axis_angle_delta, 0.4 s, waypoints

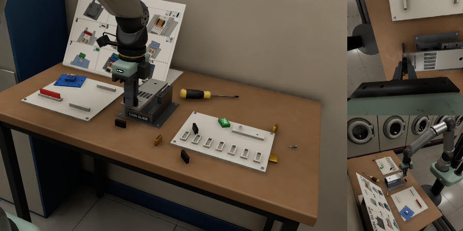R 516 -44 90, -1 0 -100, 100 -1 -1, 11. Camera -150 -404 513, 80 29 -52, 38 -92 7

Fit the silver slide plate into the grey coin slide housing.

position: 0.0 0.0 -0.8; rotation: 0.51 -0.64 0.58 0.5; gripper: 0.0
